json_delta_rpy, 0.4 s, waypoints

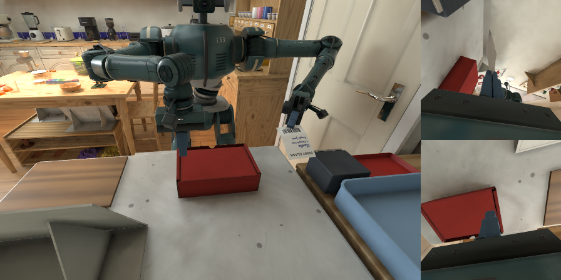R 549 -102 137, 0 0 -100, 3 -100 0, 0. L 483 225 157, 80 -57 -19, 17 -8 98, 0. Base. Camera 981 -83 448, -83 10 -54, 12 99 1

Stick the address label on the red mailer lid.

{"right": {"position": {"x": 0.2, "y": -0.4, "z": -0.2}}, "left": {"position": {"x": -8.7, "y": -142.7, "z": -4.2}, "rotation": {"roll": -2.4, "pitch": -0.5, "yaw": 0.0}}}
